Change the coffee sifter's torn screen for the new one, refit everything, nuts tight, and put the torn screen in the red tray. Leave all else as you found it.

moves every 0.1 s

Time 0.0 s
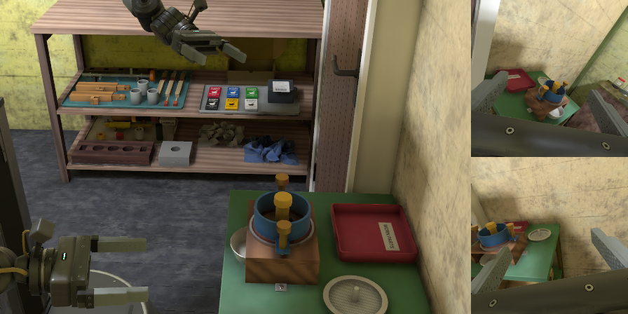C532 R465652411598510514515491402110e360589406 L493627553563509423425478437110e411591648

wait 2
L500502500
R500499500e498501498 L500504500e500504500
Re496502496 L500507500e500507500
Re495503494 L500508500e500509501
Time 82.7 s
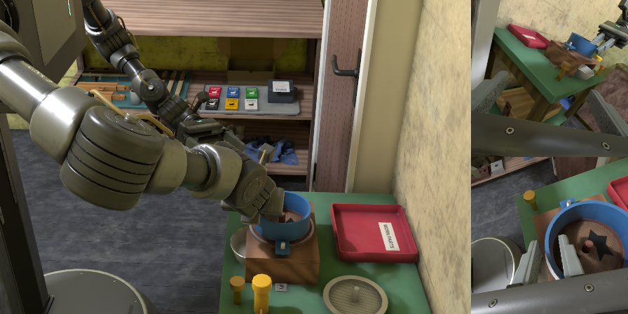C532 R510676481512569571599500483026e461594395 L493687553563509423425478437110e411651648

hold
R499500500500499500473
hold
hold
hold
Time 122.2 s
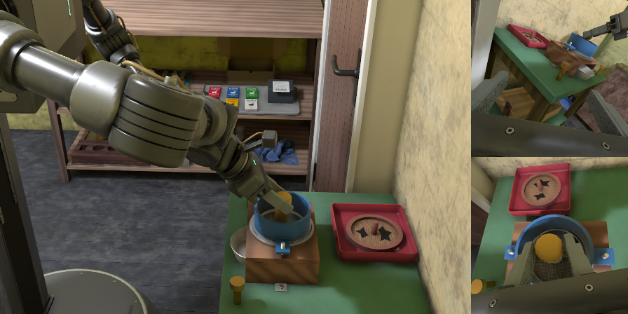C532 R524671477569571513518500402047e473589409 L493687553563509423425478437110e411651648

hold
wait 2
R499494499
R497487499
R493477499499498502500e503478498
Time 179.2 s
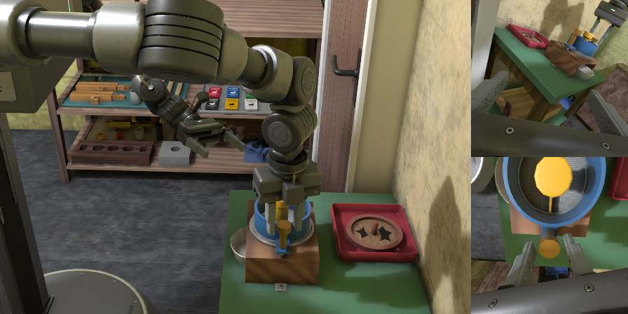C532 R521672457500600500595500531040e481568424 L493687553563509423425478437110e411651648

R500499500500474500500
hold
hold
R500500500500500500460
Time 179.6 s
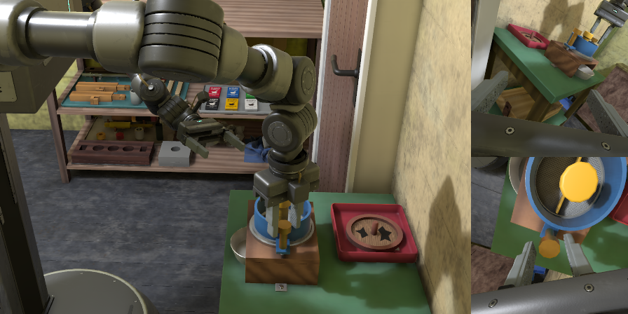C532 R521671457500600500585500552040e481568424 L493687553563509423425478437110e411651648

hold
hold
hold
hold
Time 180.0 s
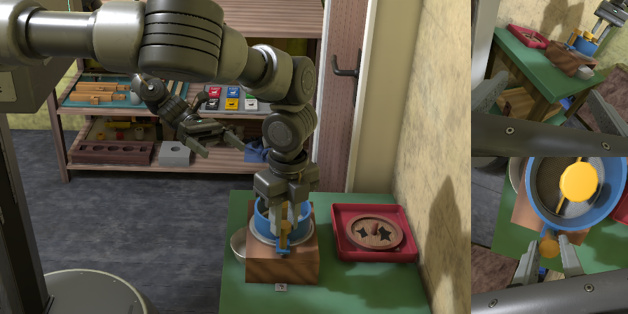C532 R521671457500600500585500552026e481568424 L493687553563509423425478437110e411651648

hold
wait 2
R500500500500517500500
R500500500500535500500
R500500500500551500500
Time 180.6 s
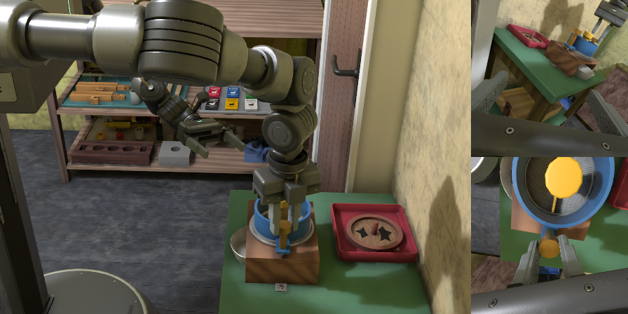C532 R521671457500600500596500527026e481569424 L493687553563509423425478437110e411651648

R500500500500556500500
R500500500500559500500
R500500500500560500500
R500500500500560500500
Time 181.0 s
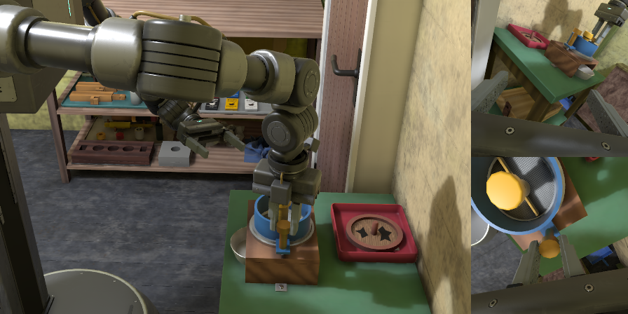C532 R521671457500600500589500454026e480574421 L493687553563509423425478437110e411651648

R500500500500561500500
R500500500500560500500
R500500500500561500500e500506498
R500500500500561500500e501501499
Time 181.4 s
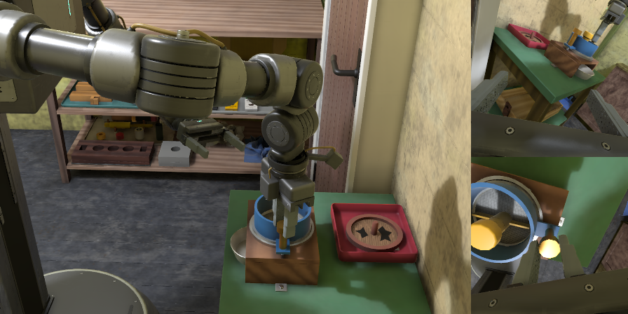C532 R521671457500600500533500406026e480578420 L493687553563509423425478437110e411651648

R500500500500561500500
R500500500500561500500e500499500
R500500500500562500500
R500500500500563500500e502497501
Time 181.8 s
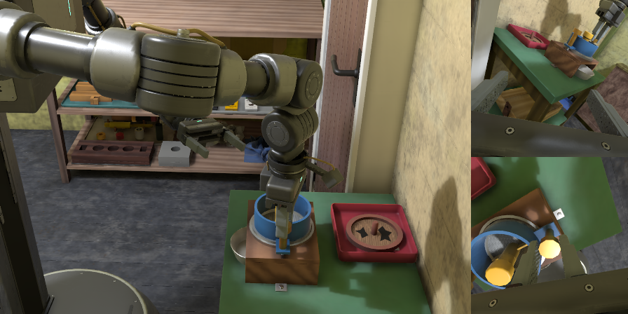C532 R521671457500600500459500409027e480578420 L493687553563509423425478437110e411650648

R500500500500561500500
R500500500500554500500e502501500
R500500500500543500500e500497501
R500500500500528500500
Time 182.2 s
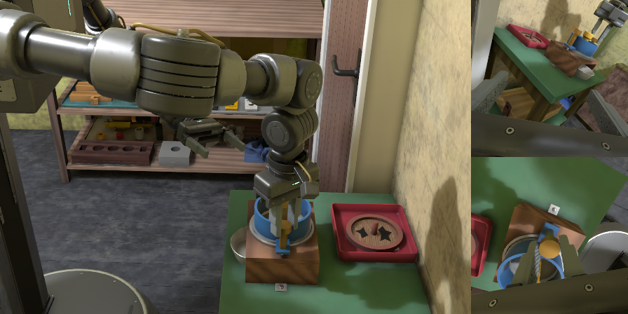C532 R521671457500600500414500449027e480578420 L493687553563509423425478437110e411651648

hold
hold
hold
R500500500500503500513
hold
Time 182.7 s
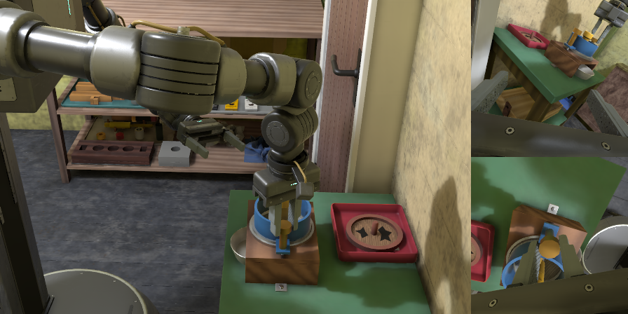C532 R521671457500600500411500454026e480577420 L493687553563509423425478437110e411650648

hold
hold
hold
hold
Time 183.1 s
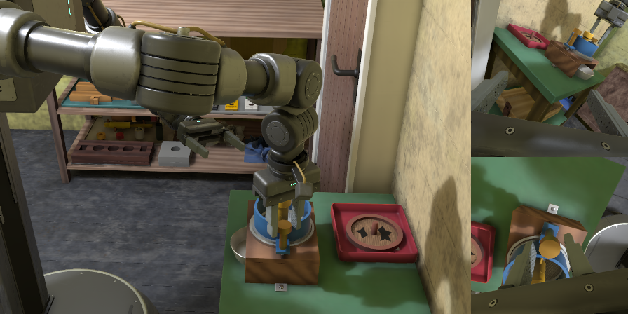C532 R521671457500600500410500456040e480578420 L493687553563509423425478437110e411650648

R500495500
R500488500
R500481500499497499500
R499478500497493499500e500477502
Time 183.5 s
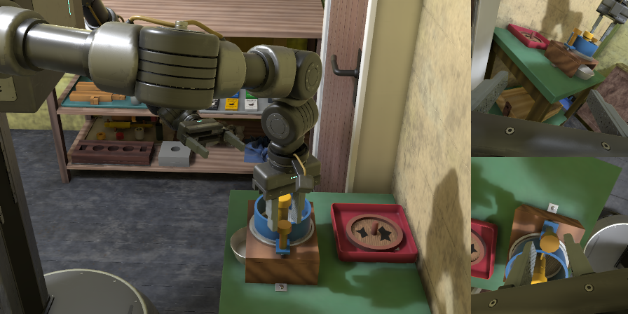C532 R521667457501600499411500454040e479575419 L493687553563509423425478437110e411650648

R499478500495487497500
R498482500493483496510
R497485501492481495500
R496487501492481495517
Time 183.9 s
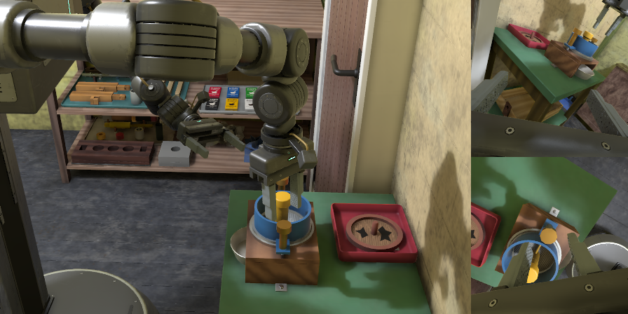C532 R520660457507599491423500436056e479567421 L493687553563509423425478437110e411651648

R494488502493481494500
R492490503494480493509
R491490505494480493500
R490491505494480493510
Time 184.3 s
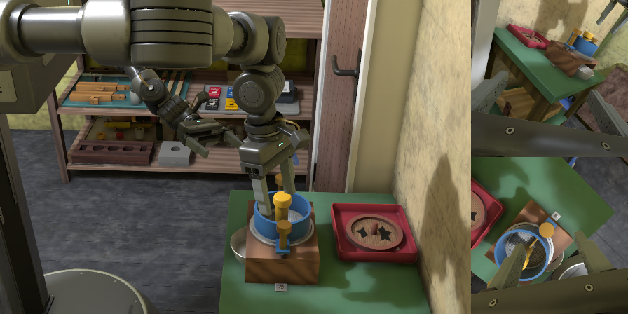C532 R517656458519597486442500419075e479563420 L493687553563509423425478437110e411651648

R490491506495481492500
R490491506496481492509
R489491506496481492500
R490490506496480492510e495490494
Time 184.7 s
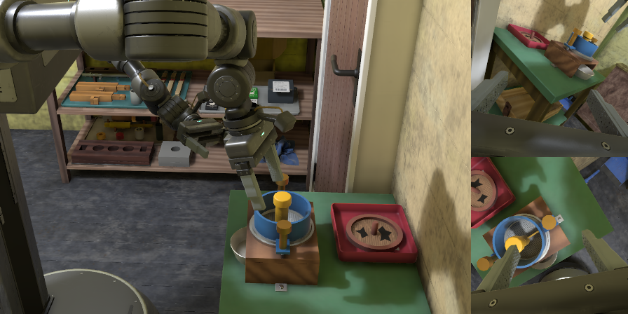C532 R513653461533594487464500407094e477560418 L493687553563509423425478437110e411651648

R490490507497481491500e495491494
R490490508498480491510
R489491508499480491500
R489491507499480491503
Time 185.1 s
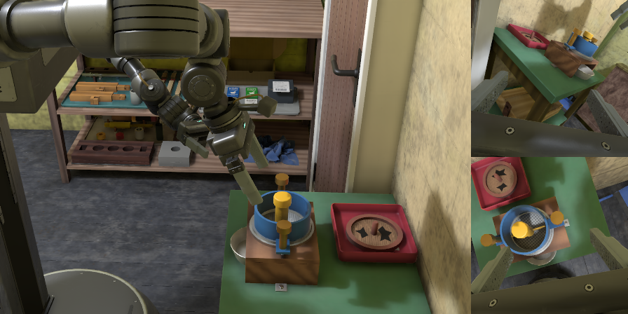C532 R510649463546589495489500401110e475557415 L493687553563509423425478437110e411651648

R489491508500481491500
R489490509500481491500
R489490509501481490500
R489491509501481491500
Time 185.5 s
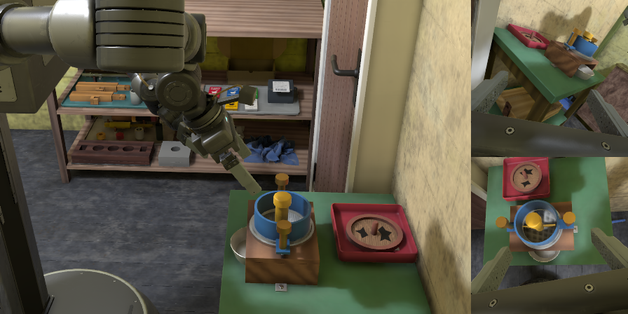C532 R505646467556582508514500401110e471559408 L493687553563509423425478437110e411651648

R490492508502483492500
R491493507502485493500
R493494505502489495500
R496496503501492496500
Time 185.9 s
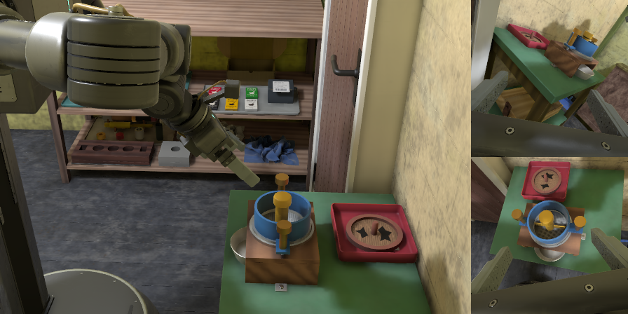C532 R502643469560578519530500405110e465564398 L493687553563509423425478437110e411651648

R498498502
hold
hold
hold
